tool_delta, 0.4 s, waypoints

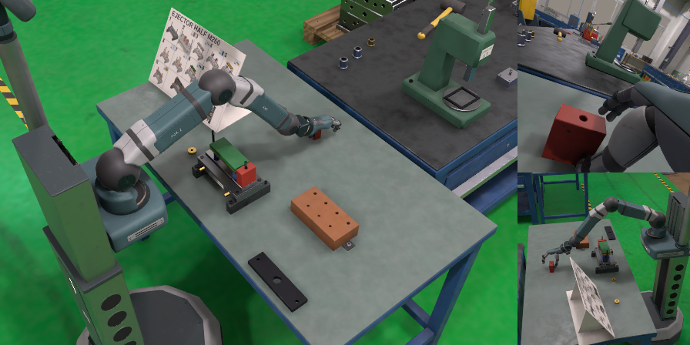R 215 1380 1512, 17 90 40, 92 -29 26, 69, tips 15 5 125, 24 89 126, 6 89 126. Base. Camera 1411, 0 72 69, 100 1 0

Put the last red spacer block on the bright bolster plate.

R503529512500500501501t500500500i500500500m500500500 B500500500
